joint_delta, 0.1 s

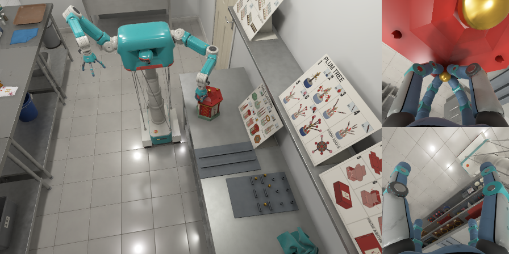R joints 12 144 0 118 -35 78 109, 293 -385 1283, 0 0 -100, 0 100 0, 126, tips 0 -73 123, 72 0 123, 0 72 123, -72 0 123. L joints 70 59 -61 79 -93 91 120, 537 349 1069, 1 -1 -100, 6 100 -1, 13, tips 0 13 122, 13 0 121, 0 -14 122, -13 0 121. Torso joints 559. Base. Camera 1763 40 2451, -58 11 -81, 18 98 0

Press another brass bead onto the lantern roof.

R499501501499500500500500 L498500499501500499505503t500503499i502500499m500498499r498500499 B500500500
